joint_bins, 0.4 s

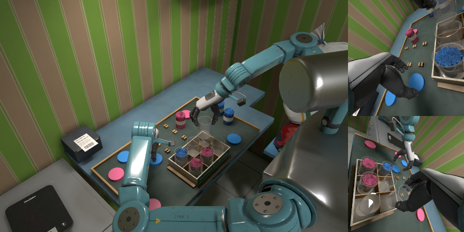R joints 115 41 -103 118 75 -51 41, 480 -72 154, 0 -1 -100, 71 71 0, 46, tips 15 16 124, 21 76 125, 4 76 125. L joints 74 36 -65 94 67 -63 7, 574 115 73, -1 0 -100, -71 71 0, 65, tips 15 -7 124, 21 -87 125, 4 -86 125. Torso joints 260. Base. Camera 35 558 824, 53 -55 -64, -73 -68 -2

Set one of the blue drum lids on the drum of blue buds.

125 127 127 130 121 129 133 81 128 128 128 128 128 128 128 128 128 128 128 128 128 128 128 128 172 128 128 128 128 128 128 128 128 128 128 128 128 128
